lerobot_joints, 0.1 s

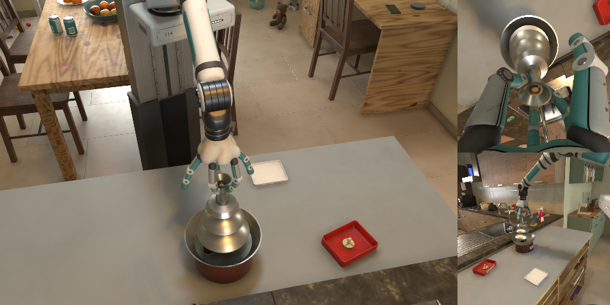R joints 15 56 69 0 46 -2, 744 -184 325, 14 -3 -99, 96 -24 15, 28, tips 0 -20 144, 89 -29 145, 13 19 146, -13 18 146, -90 -29 145. Torso joints 984. Base. Camera 1384 -542 1096, -64 38 -67, 51 86 0
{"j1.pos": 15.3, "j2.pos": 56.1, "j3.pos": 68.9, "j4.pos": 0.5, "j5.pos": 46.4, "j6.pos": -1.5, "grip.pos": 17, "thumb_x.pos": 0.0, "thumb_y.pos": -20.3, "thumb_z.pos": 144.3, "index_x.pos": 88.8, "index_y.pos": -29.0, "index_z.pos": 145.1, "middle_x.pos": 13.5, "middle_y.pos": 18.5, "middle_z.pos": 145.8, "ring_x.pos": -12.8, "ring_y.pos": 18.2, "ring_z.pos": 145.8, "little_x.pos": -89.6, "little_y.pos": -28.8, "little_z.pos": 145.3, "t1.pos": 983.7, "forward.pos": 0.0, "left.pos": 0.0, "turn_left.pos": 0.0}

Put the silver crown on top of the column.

{"j1.pos": 15.3, "j2.pos": 56.4, "j3.pos": 68.8, "j4.pos": 0.5, "j5.pos": 46.2, "j6.pos": -1.6, "grip.pos": 8, "thumb_x.pos": 0.0, "thumb_y.pos": 11.3, "thumb_z.pos": 120.7, "index_x.pos": 88.9, "index_y.pos": -29.0, "index_z.pos": 145.0, "middle_x.pos": -10.2, "middle_y.pos": -8.7, "middle_z.pos": 119.8, "ring_x.pos": 11.1, "ring_y.pos": -8.0, "ring_z.pos": 120.8, "little_x.pos": -89.5, "little_y.pos": -28.7, "little_z.pos": 145.4, "t1.pos": 983.7, "forward.pos": 0.1, "left.pos": 0.1, "turn_left.pos": 0.0}
